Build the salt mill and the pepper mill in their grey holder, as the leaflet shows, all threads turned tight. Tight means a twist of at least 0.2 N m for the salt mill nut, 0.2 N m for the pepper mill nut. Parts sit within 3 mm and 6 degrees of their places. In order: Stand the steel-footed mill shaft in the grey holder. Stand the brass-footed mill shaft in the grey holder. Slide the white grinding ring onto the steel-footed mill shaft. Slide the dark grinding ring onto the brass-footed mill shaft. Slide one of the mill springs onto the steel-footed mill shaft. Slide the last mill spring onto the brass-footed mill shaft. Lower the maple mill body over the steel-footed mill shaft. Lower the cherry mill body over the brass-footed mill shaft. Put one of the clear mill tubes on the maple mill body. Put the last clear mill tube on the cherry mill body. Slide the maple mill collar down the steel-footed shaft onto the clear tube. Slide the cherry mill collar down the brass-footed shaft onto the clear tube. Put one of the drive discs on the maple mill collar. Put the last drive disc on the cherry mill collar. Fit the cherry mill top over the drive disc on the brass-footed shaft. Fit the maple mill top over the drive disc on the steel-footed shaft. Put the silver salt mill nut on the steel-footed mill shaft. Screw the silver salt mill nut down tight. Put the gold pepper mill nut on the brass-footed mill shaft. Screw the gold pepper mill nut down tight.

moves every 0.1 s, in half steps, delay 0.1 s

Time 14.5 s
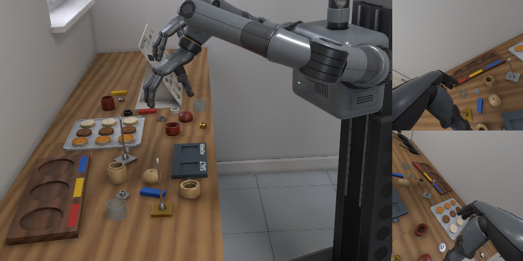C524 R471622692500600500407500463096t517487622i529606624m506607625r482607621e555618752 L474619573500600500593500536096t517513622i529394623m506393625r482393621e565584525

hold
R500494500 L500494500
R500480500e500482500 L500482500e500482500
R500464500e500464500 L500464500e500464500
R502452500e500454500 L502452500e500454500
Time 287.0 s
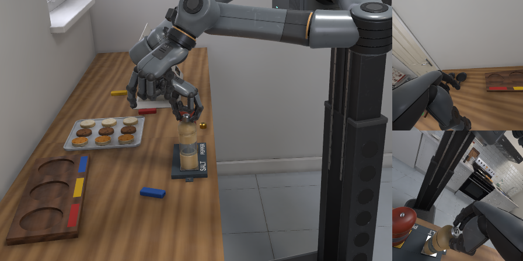C524 R482643599499600499600501494028t516525624i526569625m506569625r487540566e492579675 L470597513488598517577498564046t517496624i527412625m506456575r487460566e584562503

R504498500502424500500
R502500502502446500500
R500500502500466500500
R500500502500482500500
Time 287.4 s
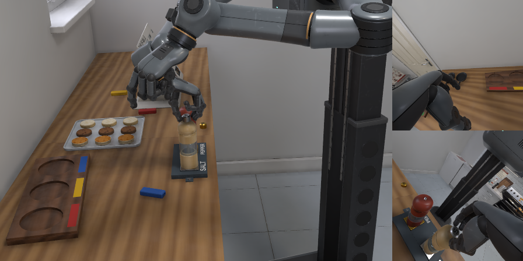C524 R483643599500600500593500536028t516525624i526569625m506569625r487540566e492576665 L470597513488598517577498564046t517496624i527412625m506456575r487460566e584562503

hold
hold
hold
R498500500500502500500t500506500i500495500m500495500
R496500502500504500500
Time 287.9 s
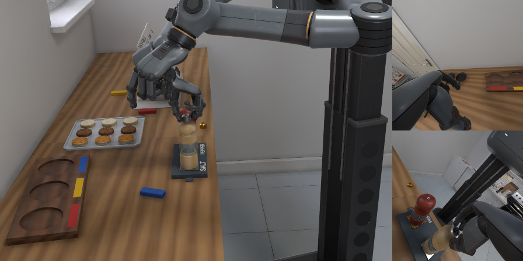C524 R483643599500600500592500538026t516526624i525568625m506568625r487540566e492576665 L470597513488598517577498564046t517496624i527412625m506456575r487460566e584562503

R496500502500508500500t500506500i499495500m500495500
R498500502500512500500t501502500i500499500m500499500
R500500502500524500500t502514496i499492498m500495498r500500499
R500500502500542500500t504526490i499486495m500489495r500500497e495504533
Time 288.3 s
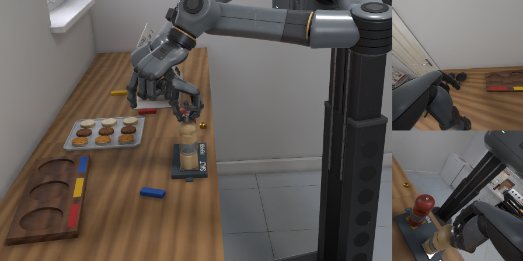C524 R482643599500600500596500528019t516530624i525566625m506563624r487540566e492577667 L470597513488598517577498564046t517496624i527412625m506456575r487460566e584562503

R500502502500570500500t505531487i499483494m500487494
R498500502500594500500t505528488m500490495r500500497
R498500502500606500500t505526490m500490496r500500497e507520600
R500500502498608500500t506528489i498481494m500489495
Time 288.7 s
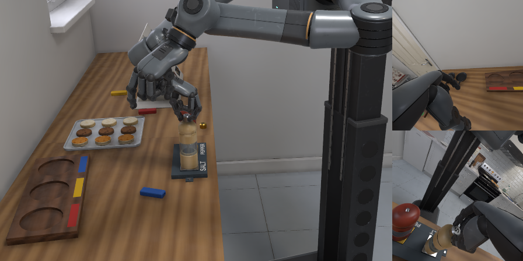C524 R482643599500600501594501466015t515532623i525566625m506561623r487540562e492580683 L470598513488598517577498564046t517496624i527412625m506456575r487460566e584562503

R500500502498606500500t506527489r500500497
R500500502500606500500t506526490i499482495m500490496
R500502502500608500500t506525491i499483495m500491497r500501497
R502502502500608502500t506524491i499484495m500492497
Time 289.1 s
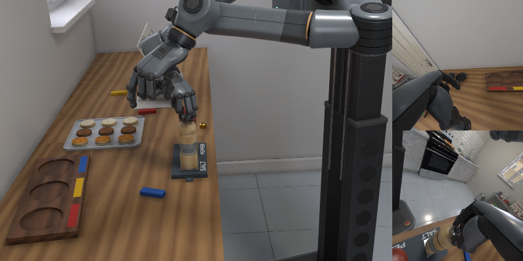C524 R482643599500600501542501409015t515532623i525566625m506560623r487541559e498584703 L470597513488598517577498564046t517496624i527412625m506456575r487460566e584562503

R502502502500608502500t505522492i499485495m500493497r500501498
R502502500498608500500t504521493i499487496m500494498r500501499e569570529
R502502500498608502500t504520493m500495498r500501499
R502502500500610502500t504519494r500501499
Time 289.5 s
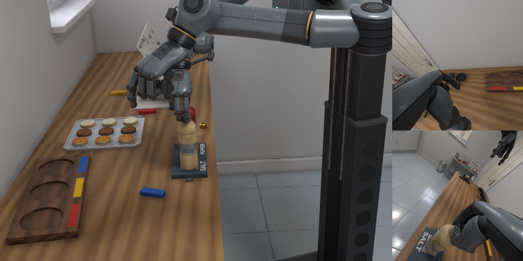C524 R482643600501600500465500406016t516531623i525566625m506560624r487542557e511597709 L470597513488598517577498564046t517496624i527412625m506456575r487460566e584562503

R500502500500610502500
R500500498500610502500
R500502498502608502500
R502502498502604502500e544544407
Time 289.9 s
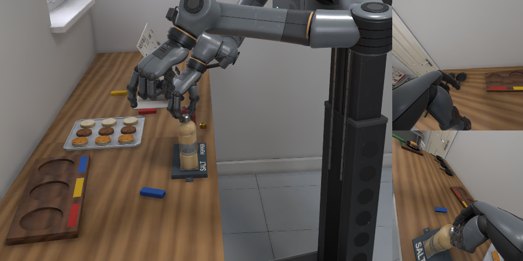C524 R483643600501600499408500460016t516531623i525566625m506560624r486543556e526612696 L470597513488598517577499564046t517496624i527412625m506456575r487460566e584562503

R504500500502592502500
R504502500502576500500
R502500498502554500500
R500500498502536502500
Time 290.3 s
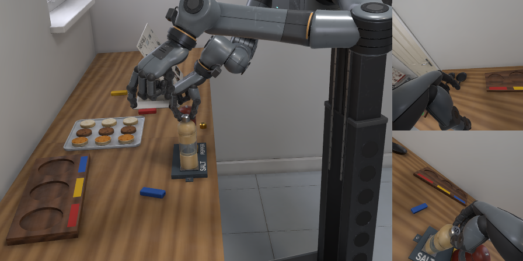C524 R483643599500600499401500515016t516531624i525566625m506560624r486543556e532617680 L470597513488598517577499564046t517496624i527412625m506456575r487460566e584562503

R500500500502518502500
Rt505517495m500497499
Rt504515495i499489496m500498499
Rt504514496i499489497
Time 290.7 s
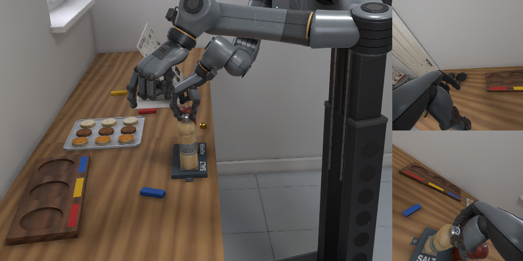C524 R483643599500600500403500523016t516531624i525566625m506561624r486543556e533617678 L470597513488598517577499564046t517496624i527412625m506456575r487460566e584562503

Rt503511497i499492498m500498499
R500500498500498500500t501504500i500497500m500499500
R500500496500492500500t500499500i500501500m500501500
R500502498500476500500t500499500e487496526
R498502500500458500500t500499500i500502500m500502500
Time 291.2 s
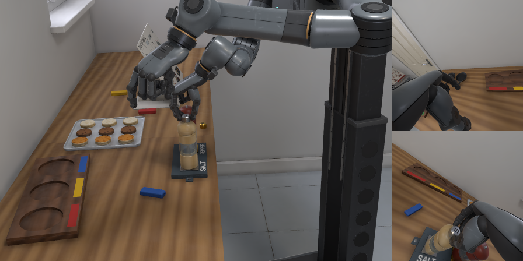C524 R483643599499600500401499515020t516529624i525568625m506561624r486543556e532616680 L470597513488598517577498564046t517496624i527412625m506456575r487460566e584562503

R496502502500430498500t500498500i500502500m500503500
R498500502498406498500t500495499i500504499m500506500r500499502e462472595
R498500502498394500500i500501499m500507500r500499505
R498500500498392500500t501497500m500505501r500498506
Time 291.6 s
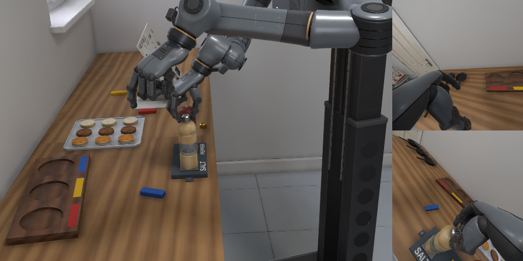C524 R483644599500600500411500454028t516524623i526570624m506568624r487542558e524611698 L470597513488598517577498564046t517496624i527412625m506456575r487460566e584562503

R498498500500390500500t501500500i500499500m500502500r500498506
R500498500500392498500r500499505e428420556
R498500498498392498500m500499500r500500504
R498500498498392498500
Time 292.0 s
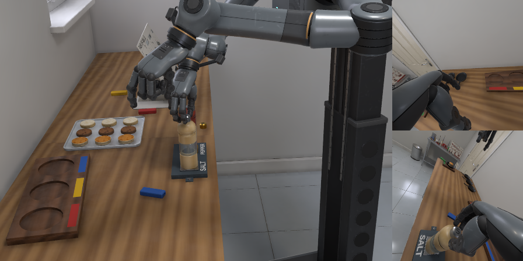C524 R483644599499600501472501404029t517524623i526570624m506569624r487540565e510595709 L470597513488598517577499564046t517496624i527412625m506456575r487460566e584562503

R498498500500394498500
R498498500500396498500e439438458
R500498498500394498500
R504496496500392496500
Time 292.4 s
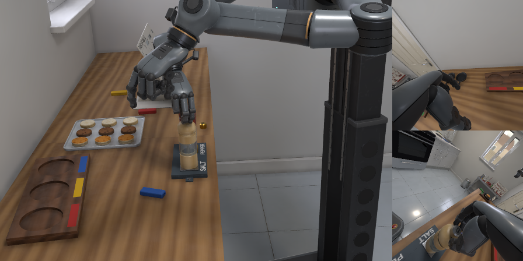C524 R482644600499600500548501412029t517524623i526570624m506569624r487540566e496581702 L470597513488598517577499564046t517496624i527412625m506456575r487460566e584562503

R502496496500392496500
R502496498500392498500
R502498498500390498500
R502498500502392498500
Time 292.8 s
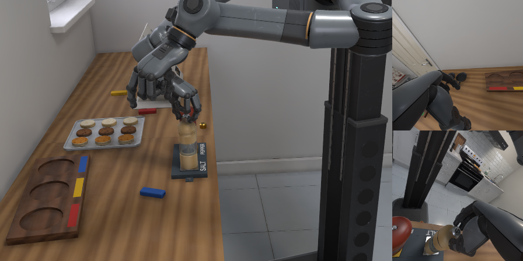C524 R482644599500600499596500473029t517524623i526570624m506569624r487540566e491578681 L470597513488598517577499564046t517496624i527412625m506456575r487460566e584562503

R502498500502406500500
R502498500502422500500
R502498500502444500500
R502500500502464502500
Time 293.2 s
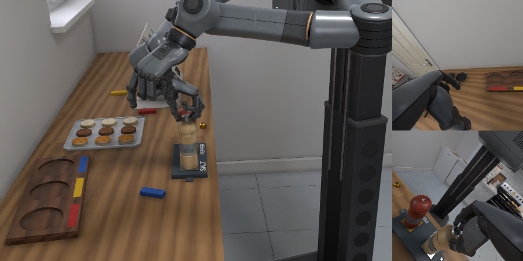C524 R482643599500600499595500531029t517524623i526570624m506569624r487540566e491575666 L470597513488598517577498564046t517496624i527412625m506456575r487460566e584562503

R500500502500482502500
R500500502500494500500
hold
hold
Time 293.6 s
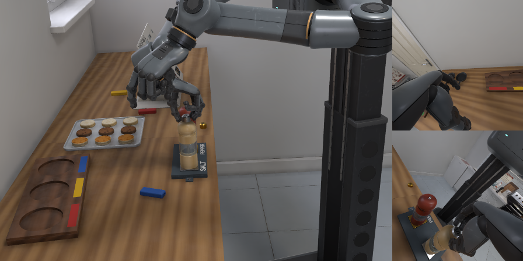C524 R482644599500600500592500538029t517524623i526570624m506569624r487540566e491575665 L470597513488598517577498564046t517496624i527412625m506456575r487460566e584562503

R500500500500502500500t500501500i500499500m500498500
R500500500500504500500t500504500i499493500m500496500
R500500500500506500500i499491500m500496500e498496504
R500500502500512500500t500504500i500496500m500495500e494494505
R500500502500524500500t500499500i500502500m500495500
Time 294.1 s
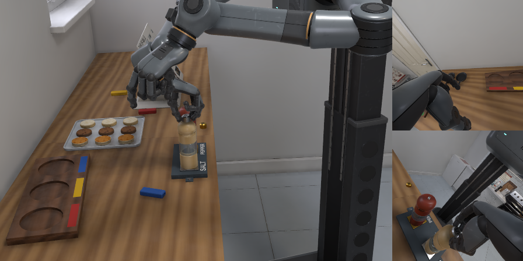C524 R482644599500600500594500535022t517527623i525565625m506565624r487540566e491574666 L470597513488598517577498564046t517496624i527412625m506456575r487460566e584562503

R500500500500542500500t501506499i500496499m500498499
R498500500500570500500t502520494i499488497m500493497r500500498
R498500502500594500500t503525491i499485495m500491495r500500497
R500500504500604500500t504525491i499485495m500491496
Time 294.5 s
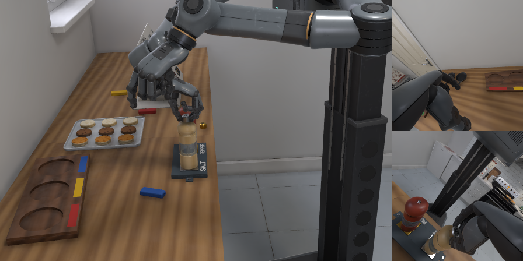C524 R482644599500600500600500495018t516529623i525565625m506562624r487540565e491578677 L470598513488598517577498564046t517496624i527412625m506456575r487460566e584562503

R500500504500608500500t505527490i499483494m500490495r500500497e513516603
R500500502500606500500t506530488i498481494m500488495r500500497
R502502502498608500500t506531487i498481493m500488494
R502502502498606502500r500500497
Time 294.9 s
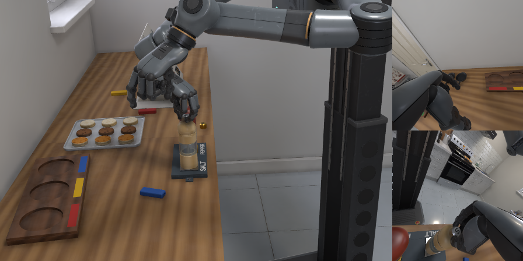C524 R482644599500600501566501425016t515530623i525565625m506561623r487540562e495581698 L470597513488598517577498564046t517496624i527412625m506456575r487460566e584562503

R500502502500604502500t506529488m500489495
R502502502500602500500
R502502502498602500500t506526490i499483494m500490496r500501498
R502502500498602502500r500501498e571584508
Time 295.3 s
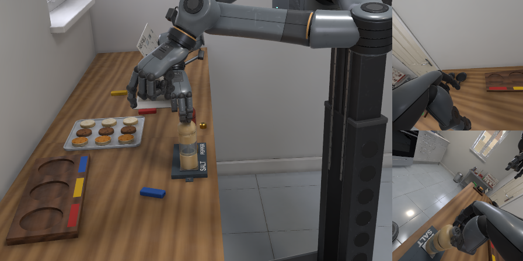C524 R482644599501600501495501400016t515530623i525564625m506561623r487540559e504588710 L470597513488598517577498564046t517496624i527412625m506456575r487460566e584562503

R502502500500606502500t506525491m500491496
R502502500500608502500t505524491i499484494r500501499
R502500498500608502500t505524491m500492496
R502500498502608502500
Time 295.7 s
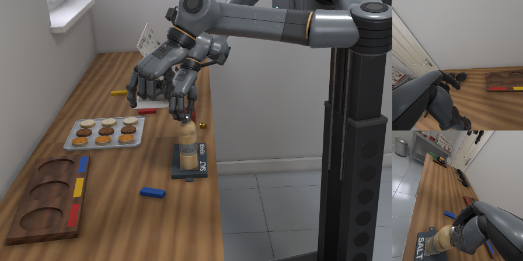C524 R483644599501600499427500432016t516530623i525565625m506561623r487542557e520607703 L470597513488598517577499564046t517496624i527412625m506456575r487460566e584562503

R502500498502606502500e544550407
R502500500502596502500t505525490i499483494r500501499
R502500500502580500500
R502500500502558500500
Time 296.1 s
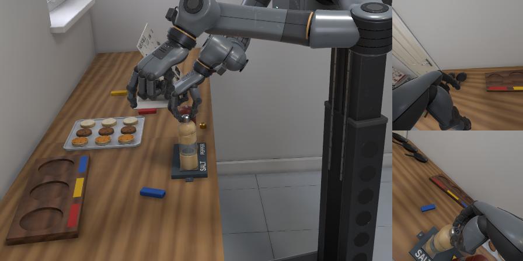C524 R483644599500600499400500498016t516530623i525565625m506561623r486543556e528615684 L470597513488598517577498564046t517496624i527412625m506456575r487460566e584562503

R502500498502538500500t506527489i499482494m500491496
R502500500502520500500t506526490i499483494m500492496
Rt505523492i499484495m500493497
Rt504519494i499486495m500495498
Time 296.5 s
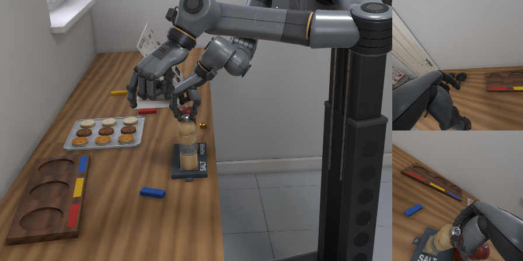C524 R483644599500600499403500523016t517530623i525565625m506561623r486543556e530616678 L470597513488598517577498564046t517496624i527412625m506456575r487460566e584562503

hold
Rt504516495i499488496m500496498
R500500498500498500500t501507498i500495499m500498499
R500500496500494500500t499500500i500501500m500501500
R500500498500480500500t500499500i500501500e486494522
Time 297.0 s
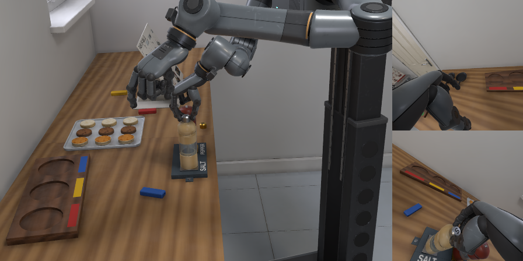C524 R483644599500600500402500522018t517529623i525565625m506561623r486543556e530616679 L470597513488598517577498564046t517496624i527412625m506456575r487460566e584562503

R500500500500462500500t500499500i500502500m500502500
R498500502500436500500t500498500i500502500m500502500
R498500502500410500500t500497500i500503500m500504500e464472592
R498500502498396500500t500497500i500502500
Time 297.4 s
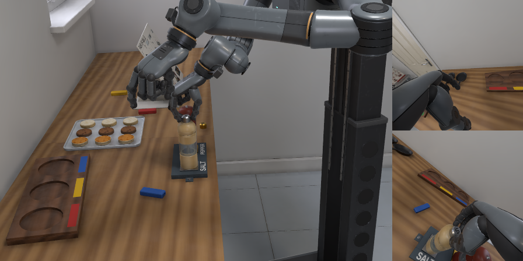C524 R483644599500600500401500486023t517527623i525568625m506564624r486543556e524612692 L470597513488598517577498564046t517496624i527412625m506456575r487460566e584562503

R498500502498390500500
R498500500498390500500m500502500r500498504
R498500500500392500500m500502501r500499505e432418558
R498498498500394498500i500499500r500499505
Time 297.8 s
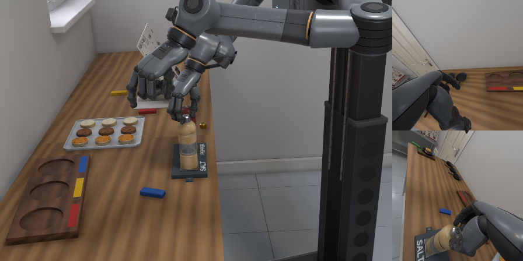C524 R483644599499600501442500418028t517525623i526570625m506567624r487542558e513599708 L470597513488598517577499564046t517496624i527412625m506456575r487460566e584562503

R498498500500392498500m500501501r500499506
R498498500498394498500
R498498500498398498500r500499504e442434464
R498498500500400498500
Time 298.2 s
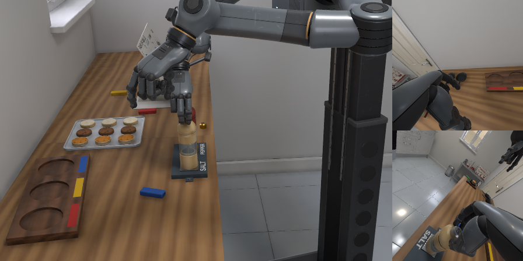C524 R482644600499600500517501401028t517524623i526569625m506569625r487541565e498581706 L470597513488598517577499564046t517496624i527412625m506456575r487460566e584562503

R502496498500396498500
R502496496500392496500
R502496498502390496500
R502498498502390498500
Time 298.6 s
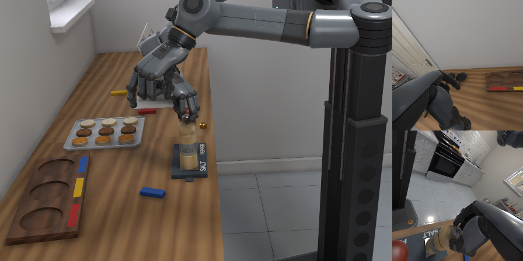C524 R482644599499600500580500440028t517524623i526569625m506569625r487540566e491577688 L470597513488598517577499564046t517496624i527412625m506456575r487460566e584562503

R502498498500392500500
R502498500500402500500
R502498500502416500500
R500498500502436500500
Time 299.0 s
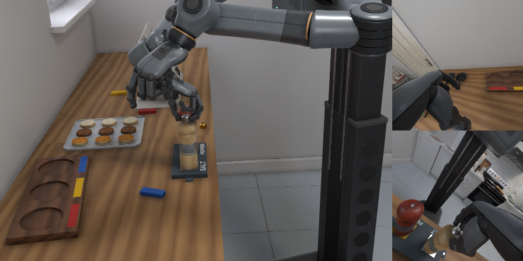C524 R482644599500600499599500511028t517524623i526569625m506569625r487540566e490575670 L470597513488598517577498564046t517496624i527412625m506456575r487460566e584562503

R500498500502458500500
R500500500502478500500
hold
hold
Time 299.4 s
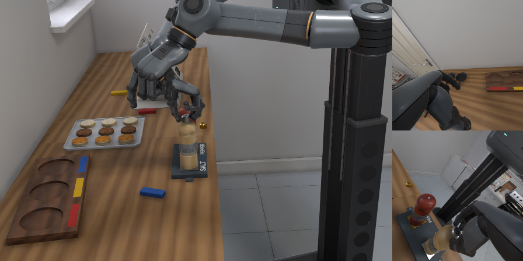C524 R482644599500600500592500538028t517524623i526569625m506569625r487540566e491574664 L470597513488598517577498564046t517496624i527412625m506456575r487460566e584562503

Rt500502501i500496500m500496500
R502500502500504502500t500507501i499494500m500495500e496496504
R502500502500508500500t500504501i499494500m500495500e497496508
R500500500500512500500t500502500i500495500m500495500e497498506
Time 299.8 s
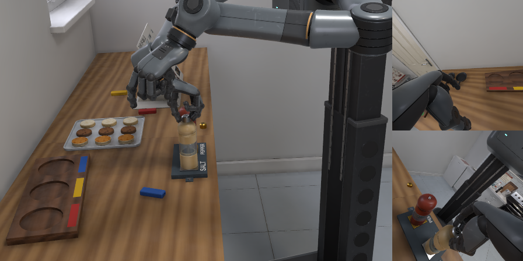C524 R482644599500600500593500536021t517527624i525565625m506565625r487540566e491573665 L470597513488598517577498564046t517496624i527412625m506456575r487460566e584562503

R500500500500524500500t501511497i500494498m500496498r500500499
R500500500500542500500t503523492i499489496m500492496r500500497
R498502500500570500500t504529489i499486495m500489494
R500500502500594500500t503520493i499489496m500492496r500500497
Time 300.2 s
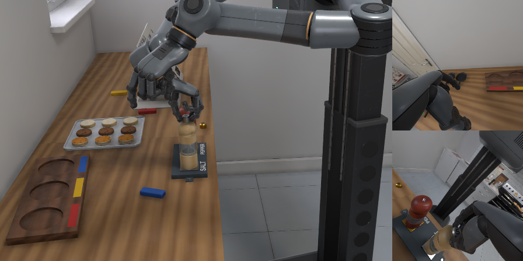C524 R482644599500600500599500512017t516530623i525564625m506563624r487540564e490575672 L470597513488598517577498564046t517496624i527412625m506456575r487460566e584562503

R502500502500604500500t503521492i499487495m500491496r500500497e505514600
R500500502498608500500t504525491i499486495m500490496
R500500502498606500500t505529488i499484494m500488495r500500497
R500500502500606500500t505532486i499482494m500486494
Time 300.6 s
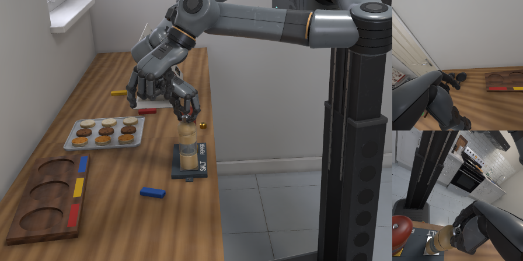C524 R482644599500600500579500439017t516530623i525564624m506562624r487540561e492578694 L470597513488598517577498564046t517496624i527412625m506456575r487460566e584562503

R500500500500602502500r500501497
R500500500500600502500t505531487
R502500500498598500500t505530488m500487494r500501498
R502500498498598500500t505528489i499483494r500501499
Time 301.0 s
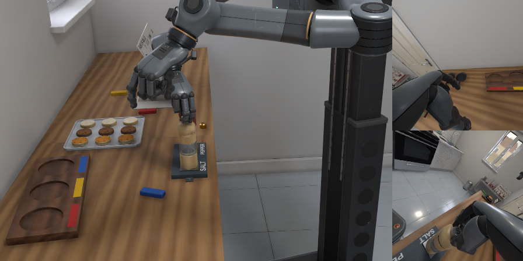C524 R482644599500600501516501401016t516530623i525564625m506562624r487541558e499582708 L470597513488598517577498564046t517496624i527412625m506456575r487460566e584562503

R502500498498600502500t505527490i499484495m500489495r500501499
R500500498500604502500t505525490i499485494r500501499
R500500500500606502500t505524491i499486495m500490496
R500500498500608502500
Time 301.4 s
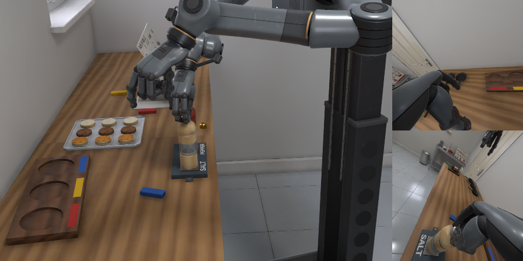C524 R483644599501600500445500416017t516530623i525564625m506562624r486543556e513599707 L470597513488598517577498564046t517496624i527412625m506456575r487460566e584562503

R500500498500608502500
R500500498502610500500t504525491i499485495
R502498500502598500500e536542406
R502498498502584502500
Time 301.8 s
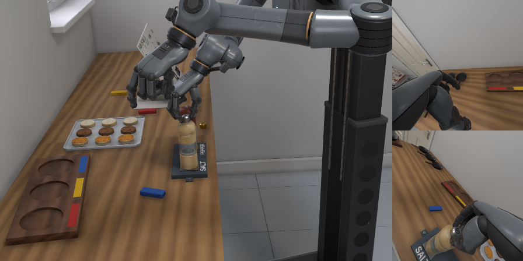C524 R483644599501600499402501480017t516530623i525564625m506562624r486543556e524612690 L470597513488598517577499564046t517496624i527412625m506456575r487460566e584562503

R502498500502562502500
R502498500502542500500
R502498500502524500500t504522492i499487495m500491496
Rt504517494i499489496m500493497
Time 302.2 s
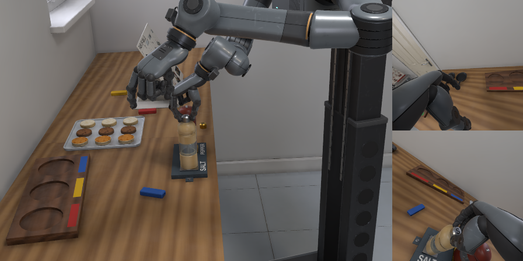C524 R483644599500600499402500521017t516530623i525564625m506562624r486543556e528615680 L470597513488598517577498564046t517496624i527412625m506456575r487460566e584562503

R500498502502502500500
Rt504519494
Rt503522493i499487496m500492497
Rt503523492
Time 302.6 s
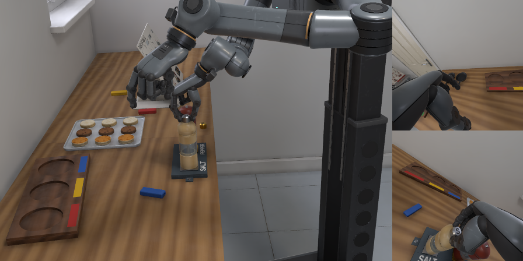C524 R483644599500600500403500523017t517530623i525564625m506562624r486543556e528615679 L470597513488598517577498564046t517496624i527412625m506456575r487460566e584562503

Rm500491496
R500496500i499486495
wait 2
R502496500
hold
Rt502516495i499490497m500494497
R502496500500496500500t501505499i500497499m500498499
R502496500500490500500t500499500i500501500m500501500
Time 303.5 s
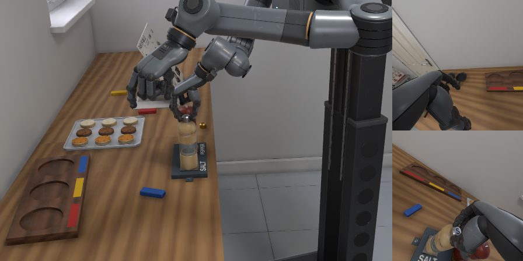C524 R483644599500600500402500522018t517529623i525565625m506563624r486543556e528615679 L470597513488598517577498564046t517496624i527412625m506456575r487460566e584562503

R500496502500476500500t500499500i500501500m500501500
R500498502500456500500t500499500i500502500m500502500e477488549
R500500502500428500500t500498500i500502500m500502500
R498500502500408500500t500497500i500502500m500503500
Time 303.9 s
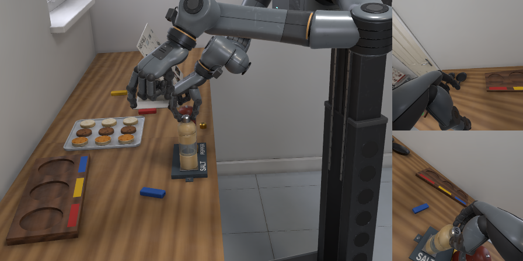C524 R483644599500600500401500489023t517527623i525568625m506565624r486543556e523612689 L470597513488598517577498564046t517496624i527412625m506456575r487460566e584562503

R498500502498400500500e458452595
R498500502498398498500m500502500r500499502
R500502502500396498500r500498506
R500500500500396498500m500501500r500497507
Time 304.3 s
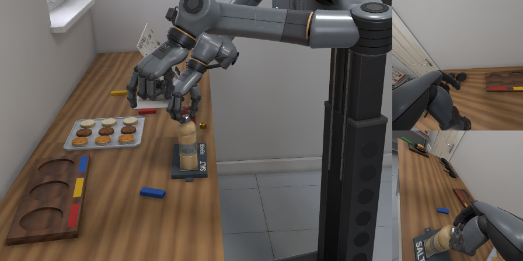C524 R483644599500600501435500424027t517525623i526569625m506568624r487541559e513600707 L470597513488598517577499564046t517496624i527412625m506456575r487460566e584562503

R498500498500398498500r500499506
R498500498498398498500r500500505
R498500500498400498500m500501500
R496500502500402498500
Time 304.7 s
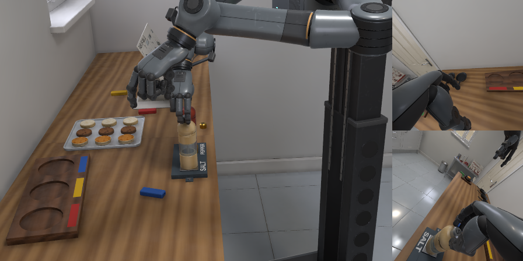C524 R483644599499600500505500400027t517525623i526569625m506569624r487540566e499582709 L470597513488598517577499564046t517496624i527412625m506456575r487460566e584562503

R498498500500400498500
R502498498500398498500
R502496498500396496500
R502498498502396496500
